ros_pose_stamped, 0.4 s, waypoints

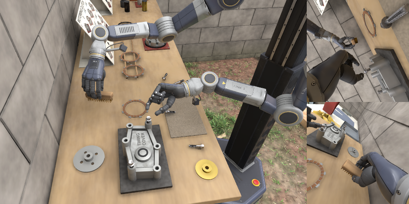R 635 -307 110, 14 17 -98, 62 76 22, 26, tips 15 25 124, 21 66 126, 4 65 126, -13 65 122, -27 60 108. L 511 -103 121, 92 31 -22, -32 95 -1, 15, tips 15 -26 124, 15 -69 126, 6 -43 66, -10 -41 59, -22 -40 54. Base. Camera 850 390 718, -42 -60 -68, -83 56 1
right_pose: {position: {x: 0.6353, y: -0.3072, z: 0.1103}, orientation: {x: 0.335, y: 0.936, z: 0.103, w: 0.040}}
right_gripper: {position: 0.0261}
right_thumb: {thumb_x: 0.0148, thumb_y: 0.0247, thumb_z: 0.1243}
right_index: {index_x: 0.0213, index_y: 0.0662, index_z: 0.1255}
right_middle: {middle_x: 0.0038, middle_y: 0.0653, middle_z: 0.1256}
right_ring: {ring_x: -0.0129, ring_y: 0.0645, ring_z: 0.1215}
right_little: {little_x: -0.0273, little_y: 0.0598, little_z: 0.1085}
left_pose: {position: {x: 0.5110, y: -0.1030, z: 0.1209}, orientation: {x: -0.132, y: 0.771, z: 0.096, w: 0.615}}
left_gripper: {position: 0.0153}
left_thumb: {thumb_x: 0.0154, thumb_y: -0.0257, thumb_z: 0.1245}
left_index: {index_x: 0.0150, index_y: -0.0688, index_z: 0.1256}
left_middle: {middle_x: 0.0064, middle_y: -0.0431, middle_z: 0.0661}
left_ring: {ring_x: -0.0096, ring_y: -0.0411, ring_z: 0.0593}
left_little: {little_x: -0.0215, little_y: -0.0401, little_z: 0.0541}
base: {forward: 0.0000, left: 0.0000, turn_left: 0.000}

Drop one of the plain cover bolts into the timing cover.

right_pose: {position: {x: 0.6616, y: -0.3129, z: 0.0503}, orientation: {x: 0.299, y: 0.952, z: 0.063, w: 0.022}}
right_gripper: {position: 0.0116}
right_thumb: {thumb_x: 0.0166, thumb_y: 0.0545, thumb_z: 0.1134}
right_index: {index_x: 0.0207, index_y: 0.0485, index_z: 0.1195}
right_middle: {middle_x: 0.0049, middle_y: 0.0560, middle_z: 0.1218}
right_ring: {ring_x: -0.0127, ring_y: 0.0606, ring_z: 0.1207}
left_pose: {position: {x: 0.4803, y: -0.1306, z: 0.1209}, orientation: {x: -0.120, y: 0.844, z: 0.084, w: 0.516}}
left_gripper: {position: 0.0177}
left_thumb: {thumb_x: 0.0156, thumb_y: -0.0240, thumb_z: 0.1247}
left_index: {index_x: 0.0148, index_y: -0.0701, index_z: 0.1256}
left_middle: {middle_x: 0.0064, middle_y: -0.0436, middle_z: 0.0737}
left_ring: {ring_x: -0.0096, ring_y: -0.0401, ring_z: 0.0652}
left_little: {little_x: -0.0214, little_y: -0.0391, little_z: 0.0590}
base: {forward: -0.0001, left: -0.0001, turn_left: 0.001}
